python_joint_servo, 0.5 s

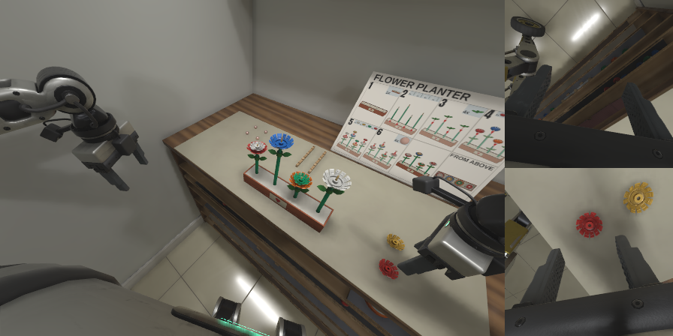R joints 103 76 -112 139 -95 81 14, 288 -264 109, 0 0 -100, 74 -67 0, 57. L joints 90 93 -90 124 -90 90 -50, 312 390 141, 0 0 -100, 99 16 0, 78. Torso joints 437. Base. Camera 116 20 469, 65 17 -74, 26 -97 0
right.servo_j([1.791, 1.330, -1.952, 2.420, -1.660, 1.419, 0.253])
right.gripper.move(0.057)
left.servo_j([1.574, 1.625, -1.576, 2.162, -1.573, 1.567, -0.877])
left.gripper.move(0.078)
torso.move(0.437)
base.move(0.000, 0.000, 0.000)

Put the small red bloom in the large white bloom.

right.servo_j([1.676, 1.269, -2.116, 2.356, -1.873, 1.240, 0.303])
